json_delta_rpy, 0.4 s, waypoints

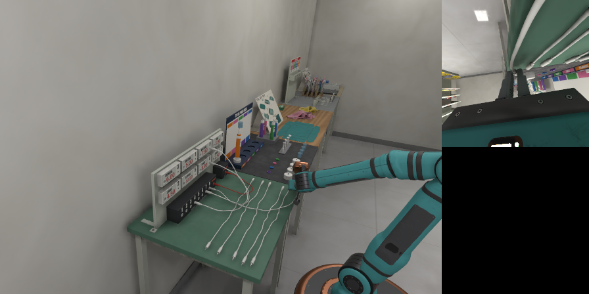R 335 -344 26, 6 -79 -62, 100 7 0, 9. Base. Camera 470 1011 795, 18 -90 -39, -97 -22 5

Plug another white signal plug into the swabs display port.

{"arm": {"position": {"x": 35.4, "y": -5.5, "z": 60.4}, "rotation": {"roll": 6.2, "pitch": 0.7, "yaw": 13.4}, "grip": 0.00}, "base": {"forward": 0.1, "left": 0.0, "turn_left": 0.0}}
